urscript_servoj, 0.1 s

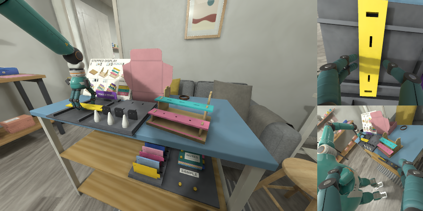R joints 71 62 -13 111 125 -82 97, 382 -94 412, -8 83 -55, 88 -20 -43, 126, tips 0 -75 146, 12 74 147, -12 74 147. L joints 90 109 -128 77 -54 49 -2, 258 698 34, -1 0 -100, 86 51 -1, 58, tips 0 38 145, 12 -37 147, -12 -37 146. Torso joints 467. Base. Head 46 23. Camera 172 66 251, 64 66 -40, 72 -70 0
servoj([1.2312, 1.0761, -0.2278, 1.9381, 2.1757, -1.4306, 1.6885]) # right
rq_move(0) # right
set_thumb([0.000, -0.075, 0.146]) # right
set_index([0.012, 0.074, 0.147]) # right
set_middle([-0.012, 0.074, 0.147]) # right
servoj([1.5684, 1.8975, -2.2364, 1.3483, -0.9359, 0.8633, -0.0338]) # left
rq_move(139) # left
set_thumb([0.000, 0.038, 0.145]) # left
set_index([0.012, -0.037, 0.147]) # left
set_middle([-0.012, -0.037, 0.146]) # left
set_torso([0.467])
set_base([0.000, 0.000, 0.0000])
set_head([0.8003, 0.4088])

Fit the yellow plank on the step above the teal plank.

servoj([1.5632, 1.8927, -2.2390, 1.3470, -0.9299, 0.8554, -0.0353]) # left
set_index([0.012, -0.036, 0.147]) # left
set_middle([-0.012, -0.036, 0.147]) # left
